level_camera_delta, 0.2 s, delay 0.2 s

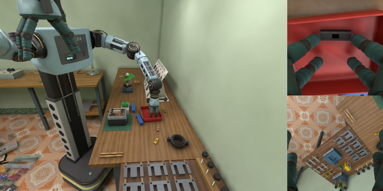R -263 75 397, 0 100 0, 58 0 81, 112, tips 19 -66 131, 19 66 131, -19 66 132, -19 -66 131. L 83 556 760, 0 100 0, 7 0 -100, 39, tips 19 28 131, 19 -27 131, -19 -26 131, -19 26 131. Base. Camera 582, 1 48 88, 100 -3 0

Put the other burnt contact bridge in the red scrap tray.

R500500500t500500500r500501500 L500497500500500500504t500502500i500498500m500497500r500503500 B500500500
